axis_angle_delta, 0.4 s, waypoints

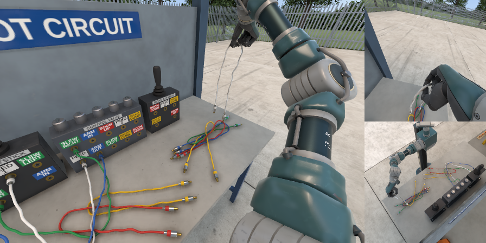R 472 -681 430, 44 -6 -89, -13 -99 0, 0, tips 17 42 107, 19 51 108, 7 45 63, -10 43 56, -22 42 51. Base. Head -42 36. Camera 117 -65 536, 60 -54 -59, -67 -74 0

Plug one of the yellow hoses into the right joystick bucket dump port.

position: 0.0 0.0 0.0; thumb: 0.4 2.0 -1.5; index: 0.5 -1.9 -1.5; ring: 0.0 0.0 0.0; little: 0.1 -0.1 0.1
base: 0.0 0.0 0.0
